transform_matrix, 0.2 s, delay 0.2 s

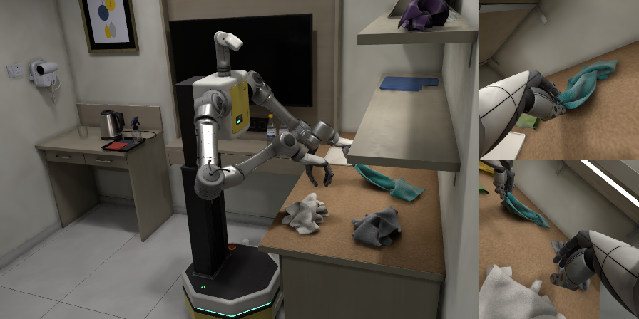R 551 -226 153, 16 6 -99, 93 33 17, 22, tips 15 32 134, 25 70 135, 7 70 136, -11 70 131. L 638 113 108, 22 6 -97, -85 -48 -22, 1, tips 18 -49 134, 24 -70 135, 6 -63 137, -11 -60 132. Base. Camera 884 -1787 887, -37 85 -36, 92 38 -7
right matrix: -0.336 0.928 0.160 0.551 0.942 0.330 0.062 -0.226 0.004 0.171 -0.985 0.153; gripper: 0.022; thumb: 0.015 0.032 0.134; index: 0.025 0.070 0.135; middle: 0.007 0.070 0.136; ring: -0.011 0.070 0.131
left matrix: 0.482 -0.849 0.218 0.638 -0.875 -0.480 0.064 0.113 0.050 -0.221 -0.974 0.108; gripper: 0.001; thumb: 0.018 -0.049 0.134; index: 0.024 -0.070 0.135; middle: 0.006 -0.063 0.137; ring: -0.011 -0.060 0.132
base: 0.000 0.000 0.000

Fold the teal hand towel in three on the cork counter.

right matrix: -0.336 0.928 0.160 0.551 0.942 0.331 0.060 -0.226 0.003 0.171 -0.985 0.153; index: 0.025 0.071 0.135; middle: 0.007 0.070 0.135
left matrix: 0.345 -0.889 0.303 0.608 -0.938 -0.336 0.082 0.110 0.029 -0.312 -0.950 0.153; thumb: 0.021 -0.073 0.122; index: 0.023 -0.057 0.131; middle: 0.006 -0.052 0.131
